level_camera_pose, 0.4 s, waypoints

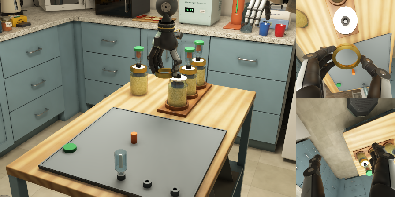R 471 283 1481, 0 100 0, -67 0 -74, 126, tips 0 -75 145, 23 74 147, 0 74 147, -23 74 147. L 66 426 1227, 0 100 0, 71 0 -71, 68, tips 0 46 145, 23 -33 146, 0 -40 146, -23 -33 147. Base. Camera 615, 0 40 92, 100 -1 0
R618571620500600500433500426126t500500500i500500500m500500500r500500500 L517606557500600500571500429068t500500500i500500500m500500500r500500500 B500500500

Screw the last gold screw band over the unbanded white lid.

L530608572499600501577501436053t500474496i500515497m500514498r500515497
